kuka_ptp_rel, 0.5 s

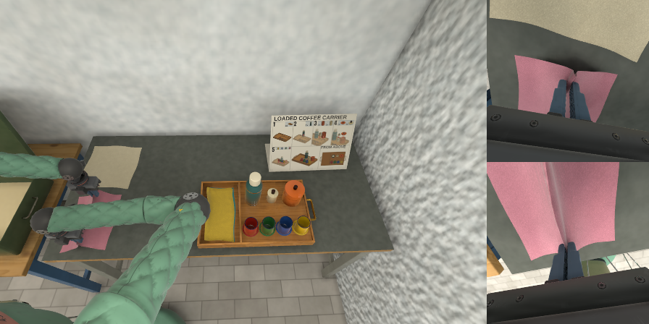R joints 58 5 -103 109 55 -87 95, 401 237 877, 0 1 -100, 25 -97 0, 2. L joints 72 57 -108 115 65 -66 80, 604 291 878, 0 0 -100, 25 -97 0, 8. Torso joints 874. Base. Camera 233 -463 1902, 57 10 -82, 22 -98 3

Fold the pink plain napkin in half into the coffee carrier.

R: PTP_REL {A1 2.28, A2 -0.12, A3 2.09, A4 3.02, A5 2.87, A6 -2.59, A7 1.49}
R: GRIP(4.9)
L: PTP_REL {A1 3.37, A2 1.50, A3 0.40, A4 3.11, A5 2.54, A6 -2.60, A7 0.10}
L: GRIP(7.3)
